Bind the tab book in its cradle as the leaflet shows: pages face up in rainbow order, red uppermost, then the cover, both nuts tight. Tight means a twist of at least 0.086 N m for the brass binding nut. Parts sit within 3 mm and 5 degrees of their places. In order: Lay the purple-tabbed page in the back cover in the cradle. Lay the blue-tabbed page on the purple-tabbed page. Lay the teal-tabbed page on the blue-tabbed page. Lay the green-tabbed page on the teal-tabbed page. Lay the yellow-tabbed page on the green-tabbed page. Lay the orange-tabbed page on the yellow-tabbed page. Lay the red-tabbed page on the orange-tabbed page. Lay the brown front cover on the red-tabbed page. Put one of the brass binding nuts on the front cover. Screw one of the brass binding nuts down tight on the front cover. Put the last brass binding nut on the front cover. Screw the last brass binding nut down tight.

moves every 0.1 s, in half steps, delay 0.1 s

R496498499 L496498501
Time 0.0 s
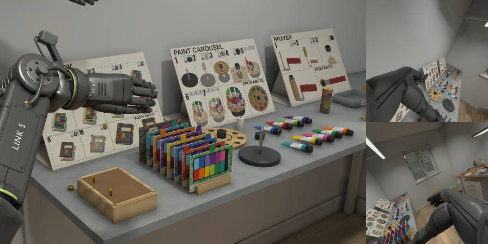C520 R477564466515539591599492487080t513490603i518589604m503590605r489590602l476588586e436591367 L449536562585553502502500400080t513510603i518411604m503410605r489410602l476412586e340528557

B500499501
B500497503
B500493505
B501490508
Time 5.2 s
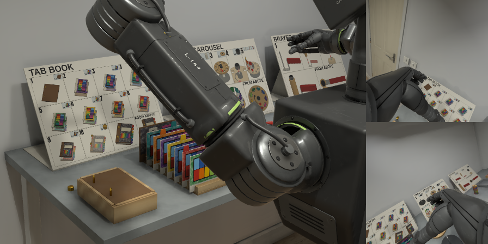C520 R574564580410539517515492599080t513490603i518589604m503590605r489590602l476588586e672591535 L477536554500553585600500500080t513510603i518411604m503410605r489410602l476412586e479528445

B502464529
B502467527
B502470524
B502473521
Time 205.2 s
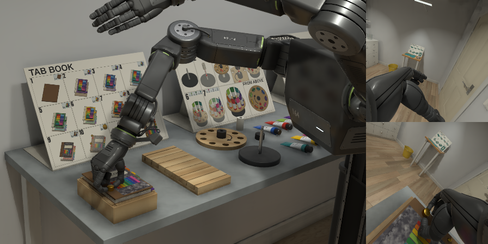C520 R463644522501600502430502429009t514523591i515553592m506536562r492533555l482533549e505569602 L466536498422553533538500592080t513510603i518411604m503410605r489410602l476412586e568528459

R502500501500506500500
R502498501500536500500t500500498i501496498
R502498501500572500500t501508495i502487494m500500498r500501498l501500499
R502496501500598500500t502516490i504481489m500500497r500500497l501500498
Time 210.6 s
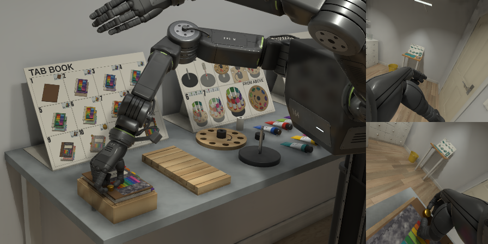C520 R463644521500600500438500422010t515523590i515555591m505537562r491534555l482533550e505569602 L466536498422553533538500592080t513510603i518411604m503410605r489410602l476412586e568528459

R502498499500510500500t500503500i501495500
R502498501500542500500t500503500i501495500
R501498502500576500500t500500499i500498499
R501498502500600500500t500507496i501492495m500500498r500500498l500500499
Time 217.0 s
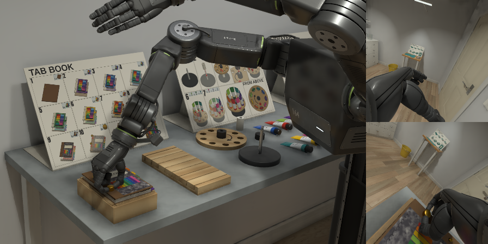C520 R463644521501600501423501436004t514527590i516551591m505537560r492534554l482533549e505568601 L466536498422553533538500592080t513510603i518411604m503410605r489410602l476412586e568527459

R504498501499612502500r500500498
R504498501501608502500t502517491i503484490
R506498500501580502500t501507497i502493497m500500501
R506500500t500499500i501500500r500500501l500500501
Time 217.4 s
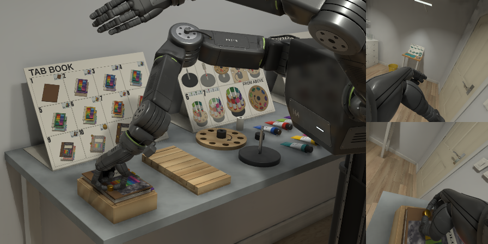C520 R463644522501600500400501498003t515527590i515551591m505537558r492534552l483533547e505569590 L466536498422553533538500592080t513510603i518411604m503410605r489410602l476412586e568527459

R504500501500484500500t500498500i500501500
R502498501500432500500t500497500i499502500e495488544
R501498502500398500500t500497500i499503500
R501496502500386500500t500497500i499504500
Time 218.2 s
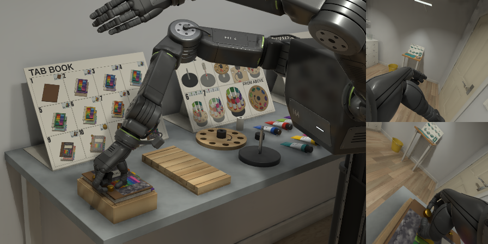C520 R463644521501600502424502435010t514523590i515555591m505536560r492533553l482533548e505568600 L466536498422553533539500592080t513510603i518411604m503410605r489410602l476412586e568527459

R500498500498490501500i500499500
R502498499500506500500t500500499i500497499
R502498499501538498500t501509495i502490495m500500498r500500498l500500499
R502498501500572500500t502516490i503483489m500500497l500500498
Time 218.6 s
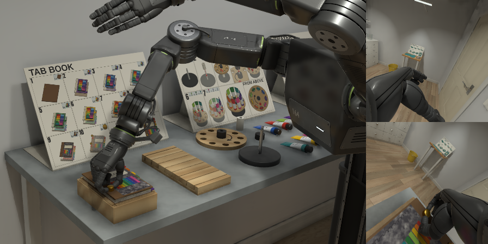C520 R463644521500600500436500423005t514527591i515553592m505536562r492534556l482533550e505569602 L466536498422553533538500592080t513510603i518411604m503410605r489410602l476412586e568527459

R502496501500598500500t503519489i504482488r500500497
R504496501499608502500t503519489i503481488m500500497l501500498
R504496501499612502500t504520489m500500497r500500498l501500498
R504498501501610502500t504516491i503484491m500500498r500500498
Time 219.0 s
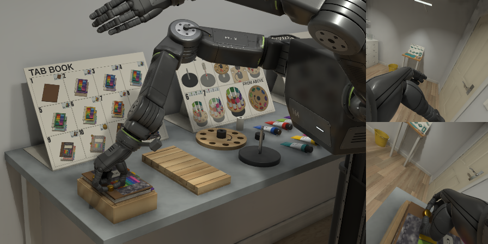C520 R463644521501600500407501464003t513528590i516551591m505536559r492533553l482533548e505567596 L466536498422553533538500592080t513510603i518411604m503410605r489410602l476412586e568527459

R506500502501582502500t502506497i501494497m500500501r499500500l499500500
R506500502502542501500t500499499i500500499m500500502r500500501l500500501
R504500501502482501500i501501499l500500501
R504498501502432501500t499498500i500502499l500500501e495488542
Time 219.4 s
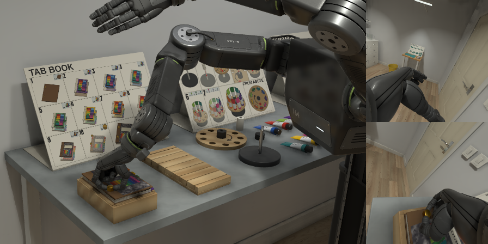C520 R463644521500600500401500515004t513527590i516551592m505536558r492533552l482533547e506569586 L466536498422553533538500592080t513510603i518411604m503410605r489410602l476412586e568527459

R501498502500398500500t500497501i500503500
R501496502500386500500t500496501i500503500
R499496502498384499500t500498500
R498496501498390501500t502502500i499499501m500500503r500500503l501500502
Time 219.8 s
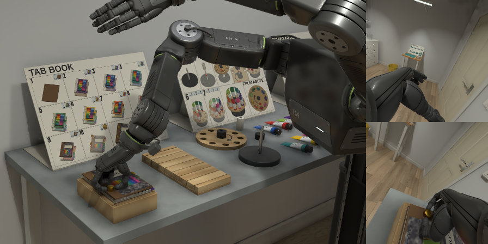C520 R463644521501600501406501465009t513524590i516554591m505536559r492533553l482533548e505567595 L466536498422553533539500592080t513510603i518411604m503410605r489410602l476412586e568528459

R496498499496420501500t502505500i499496501
R498498499
R500500500498488501500i500495500
R502498501500504500500t500498500i501495500
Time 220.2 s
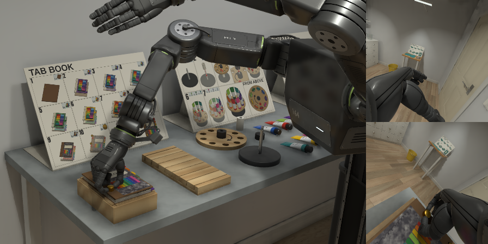C520 R463644521500600501436501423006t515526591i515552592m505536562r492533555l483533550e505568602 L466536498422553533538500592080t513510603i518411604m503410605r489410602l476412586e568528459

R502498501501534498500t500501499i501497499
R501498502501570498500t501510495i502490494m500500498r500501498l500500499
R501498502500596500500t502519490i503485489m500500497r500500497l500500498
R504496501499608502500t503520488i504482487
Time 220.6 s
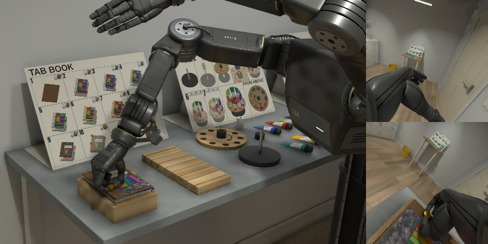C520 R463644521501600501424502435005t514526590i515550592m505536562r492534555l483533550e505567600 L466536498422553533538500592080t513510603i518411604m503410605r489410602l476412586e568528459

R506498500501612504500t503521488i504481487m500500497r500500498l500500498
R506498500501610502500m500500497r500500498l500500498e505526425
R506498500501580502500t503521487r500500498
R504498501502544501500i504480486m500500497r500500498l500500498
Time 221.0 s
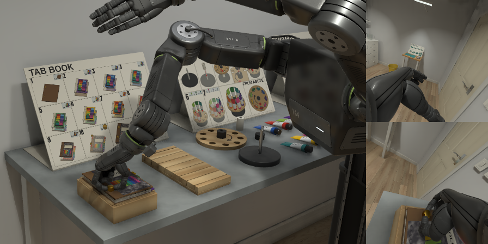C520 R463644521501600500400501497004t514527590i515550592m505536558r492534552l482533547e505568589 L466536498422553533538500592080t513510603i518411604m503410605r489410602l476412586e568528459

R504500501
Rm500500498r500500498l500501498
hold
R502500501500500500500t503518489i504482488m500501499
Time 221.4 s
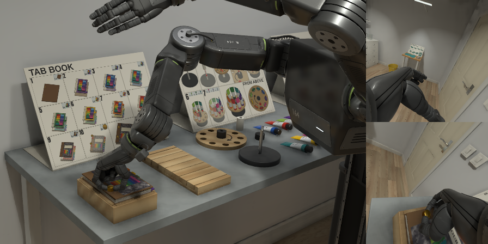C520 R463644521500600500401500516003t514527590i516550592m505536555r492534550l482534545e506570585 L466536498422553533538500592080t513510603i518411604m503410605r489410602l476412586e568528459

R504500501500502500500t501508496i501492496m500501500
Rt500499500i501500500m500500501r500500501l500499501
R503500503500472500500i501501500
R503500503500432500500t500498500i500502500
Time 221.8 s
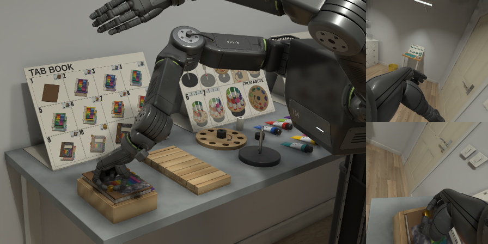C520 R463644521500600500401500517004t514527590i515551592m505537554r492533549l482534544e506570585 L466536498422553533538500592080t513510603i518411604m503410605r489410602l476412586e568528459

R501498502498400499500t500497500i500502500
R500498500498388499500t499495501i499505500
R500498500498384499500t500496500i499506500m500500503r500500503l500500501
R498498499498386499500t500502500i499499500m500500507r499500506l500499505
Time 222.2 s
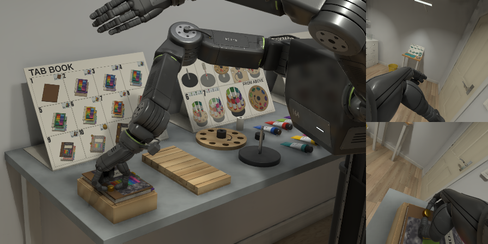C520 R463644521501600501406501467009t514523591i515554592m505537555r492533550l482533545e505568596 L466536498422553533539500592080t513510603i518411604m503410605r489410602l476412586e568528459

R498496499498416501500t501505499i500496500
R498498499
R500500500498488501500t500504500i500495500
R502498501498504499500t500501500i501495500
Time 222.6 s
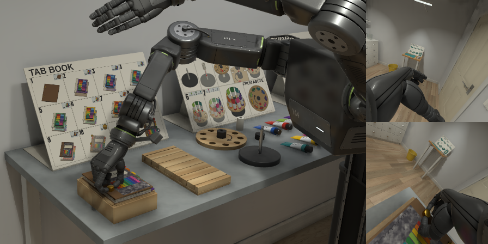C520 R463644521500600501436501423006t515526590i515553592m505536562r491533556l482532550e505569602 L466536498422553533538500592080t513510603i518411604m503410605r489410602l476412586e568528459

R502498501500534500500t500503498i501495497r500501499l501501499
R502498501500568500500t501512493i502488492m500500498r500500498l501501498
R502498501500596500500t503519488i504483487m500500497r500500497
R504496501499608502500t503519489l500500498
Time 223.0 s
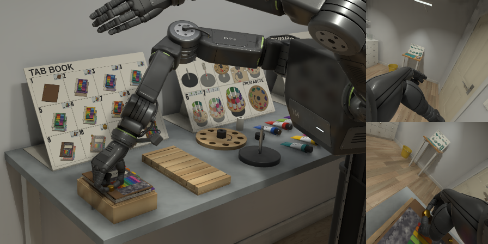C520 R463644521501600501424501435004t514526590i515550591m505537562r491534555l482533549e505568601 L466536498422553533538500592080t513510603i518411604m503410605r489410602l476412586e568528459

R504496501499612502500t503520489i504481488m500500497r500500497l500500498
R506496502501610502500t502518491i503483490r500500498
R506498500501584502500t501508496i502492496m500500499r500501500l501500500
R506500500502548501500t500499499i499500499m500500502r500500502l500500501
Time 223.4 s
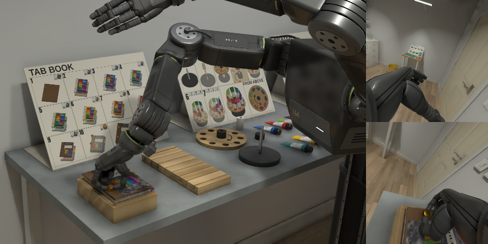C520 R463644522501600500400501496004t514527590i516550592m505537558r491533552l482533547e505569590 L466536498422553533538500592080t513510603i518411604m503410605r489410602l476412586e568528459

R504500501500488500500t500498499i499501499m500500502e500494500
R502498501500436500500t500497500i499502500l500500501
R501496502500400500500t500497500i499502500
R501496502500388500500t500497500i499503500
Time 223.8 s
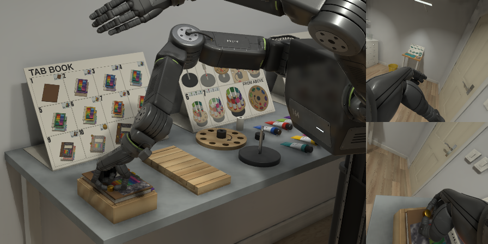C520 R463644521500600500400500500006t514525590i515552591m505537559r491533554l482533548e505568589 L466536498422553533538500592080t513510603i518411604m503410605r489410602l476412586e568528459

R499496502500384500500t501499500i500503499
R498498499498386499500t501501501i500501500m500500503r500500502l500500502
R498496499496416501500t501504501
R498498499t500504501i500501501
